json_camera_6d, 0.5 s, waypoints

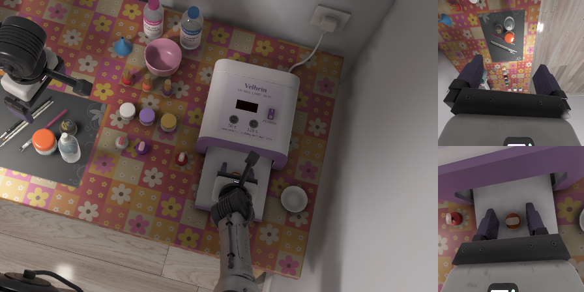R 41 67 1465, 7 -44 90, 98 22 3, 53. L -334 -99 1140, -8 35 93, -49 81 -34, 94. Camera 1426, 11 -34 -93
{"right": {"position": [0.041, 0.067, 1.465], "rotation": [0.206, -0.873, -0.443, 0.976, 0.215, 0.030], "gripper": 0.053}, "left": {"position": [-0.334, -0.099, 1.140], "rotation": [0.871, 0.479, -0.108, -0.485, 0.805, -0.340], "gripper": 0.094}}

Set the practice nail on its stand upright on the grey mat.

{"right": {"position": [0.042, 0.069, 1.467], "rotation": [0.203, -0.873, -0.443, 0.977, 0.212, 0.030], "gripper": 0.020}, "left": {"position": [-0.333, -0.099, 1.140], "rotation": [0.871, 0.479, -0.109, -0.485, 0.805, -0.340], "gripper": 0.094}}
